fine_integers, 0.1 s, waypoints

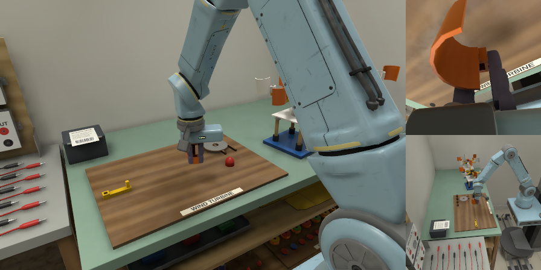R 510 29 71, 1 -1 -100, -41 -91 0, 15. Base. Camera -38 291 417, 80 -43 -42, -48 -87 -3
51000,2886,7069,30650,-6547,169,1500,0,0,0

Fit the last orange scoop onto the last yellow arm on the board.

51734,5349,7486,30093,-9059,155,787,0,-60,0
